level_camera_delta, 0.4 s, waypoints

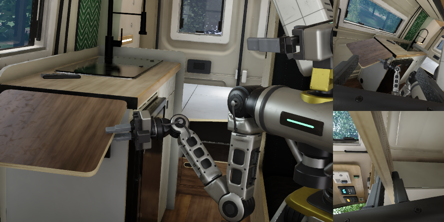R -143 367 1302, -97 13 -20, 5 95 32, 16. L 195 32 789, -59 7 81, 78 -19 59, 110. Camera 1212, 1 22 98, 100 -7 0

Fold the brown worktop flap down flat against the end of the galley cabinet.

R504553522534500495484 L500500500
